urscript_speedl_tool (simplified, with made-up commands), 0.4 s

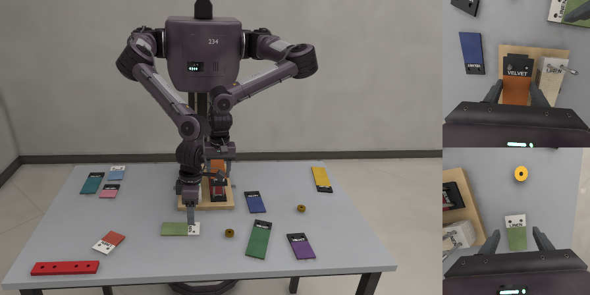R -74 640 771, 0 100 0, 2 0 -100, 70. L 7 613 955, -1 100 0, -100 -1 -7, 57. Base. Camera 1553, 1 47 88, 100 -3 0

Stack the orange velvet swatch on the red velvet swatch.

right: speedl(in_tool([0.000, 0.000, 0.000, 0.00, 0.00, 0.00]), a=5)
right: rq_move(93)
left: speedl(in_tool([0.000, 0.001, 0.055, 0.00, 0.00, 0.00]), a=5)
left: rq_move(145)
set_base([0.000, 0.000, 0.000])
